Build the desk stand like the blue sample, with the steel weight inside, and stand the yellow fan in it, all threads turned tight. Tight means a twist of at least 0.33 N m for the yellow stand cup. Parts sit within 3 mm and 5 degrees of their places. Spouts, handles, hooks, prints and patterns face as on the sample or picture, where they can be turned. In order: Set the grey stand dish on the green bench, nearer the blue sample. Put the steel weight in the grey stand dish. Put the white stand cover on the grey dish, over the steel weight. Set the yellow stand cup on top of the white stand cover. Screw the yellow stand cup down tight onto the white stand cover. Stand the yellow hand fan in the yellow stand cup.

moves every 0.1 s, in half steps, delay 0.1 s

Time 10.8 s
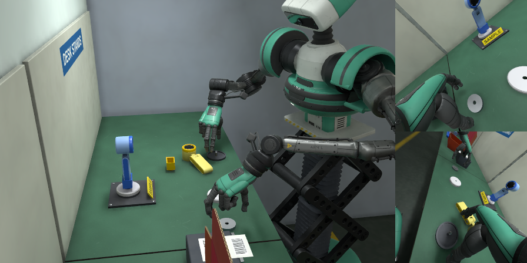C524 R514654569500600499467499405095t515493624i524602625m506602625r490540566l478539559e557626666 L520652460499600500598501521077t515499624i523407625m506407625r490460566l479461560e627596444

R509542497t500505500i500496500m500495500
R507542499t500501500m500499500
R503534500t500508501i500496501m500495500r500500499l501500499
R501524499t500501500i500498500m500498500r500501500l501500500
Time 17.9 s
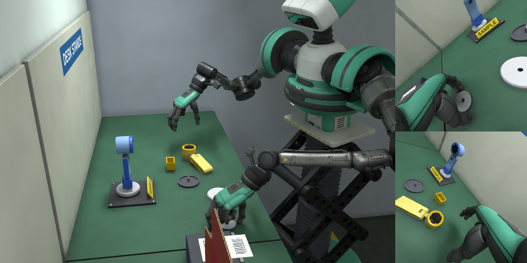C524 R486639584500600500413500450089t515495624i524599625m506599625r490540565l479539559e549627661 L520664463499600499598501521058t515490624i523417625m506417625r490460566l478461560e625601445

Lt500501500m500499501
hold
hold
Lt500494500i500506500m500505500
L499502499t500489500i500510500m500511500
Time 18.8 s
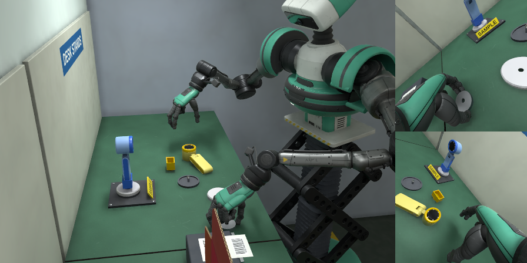C524 R486639585500600501413501450089t515495624i524599625m506599625r490540565l479539559e550627661 L520664463499600499598501521045t515483624i523424625m506423625r490460564l479461558e625601445

L500488500t501482497i499510499m500509499r500500497l501500497
L496474504500502500500t501482496m500509498r500500497l500500498
L484460524500504500500r500500497l500500498
L471454550500508500500m500509498r500500497l500500498
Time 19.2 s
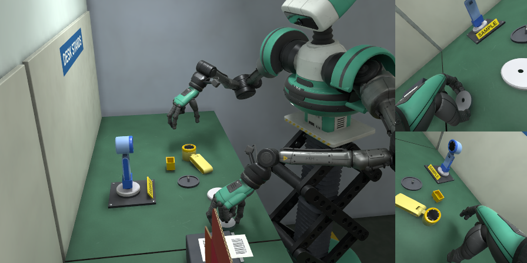C524 R486639585500600501413501450089t515495624i524599625m506599625r490540566l479539559e550627661 L519661464500600499598501520044t515482624i523424625m506424625r490460561l479460555e624600445

L457460571500510500500
L452472582500512500500r500499498l500499498
L449482585500514500500
L449484585500514500500e427518523
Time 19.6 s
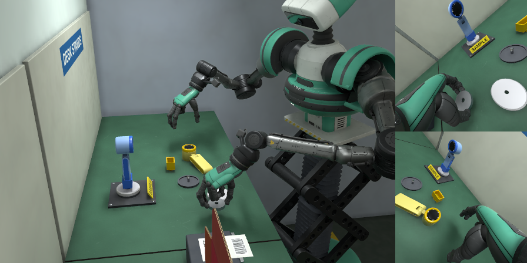C524 R486639585500600501413501450089t515495624i524599625m506599625r490540566l479539559e550627661 L509654481500600499599500511043t515482624i523424625m506424625r490459558l479459552e612605448

L450484587500514500500i499510498r499499499l500499499
L450486587500514500500
L452488585500512500500
L452490582500510500500r500498499
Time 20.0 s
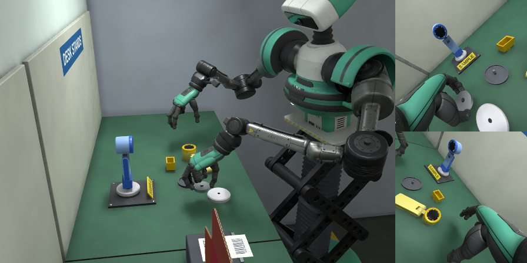C524 R486639585500600501413501450089t515495624i524599625m506599625r490540566l479539559e550627661 L500651497500600499600500502043t515483624i523425625m506424625r490459557l478458551e596608455

L459492570501508501500
L468496556501506501500
L482502534500504500500
L493508515
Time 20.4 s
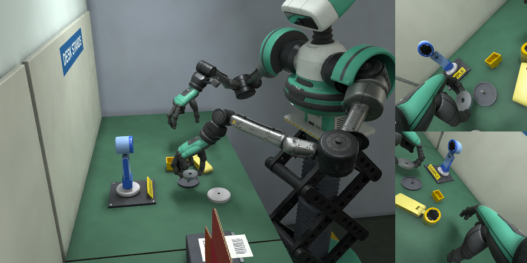C524 R486639585500600501413501450089t515495624i524599625m506599625r490540566l479539559e550627661 L492650511500600499600500497043t515483624i523425625m506424625r490457556l478458551e586610462

hold
hold
hold
hold
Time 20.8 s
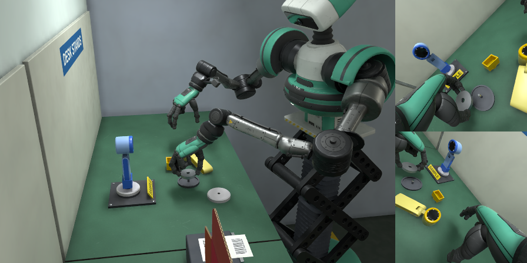C524 R486639585500600501413501450089t515495624i524599625m506599625r490540566l479539559e550627661 L491652512500600499600500496043t515483624i523425625m506424625r490457556l478458551e586611463

L500500508
L500502520e491498505
L499504534t502481497e486500511
L498506541
L499514537
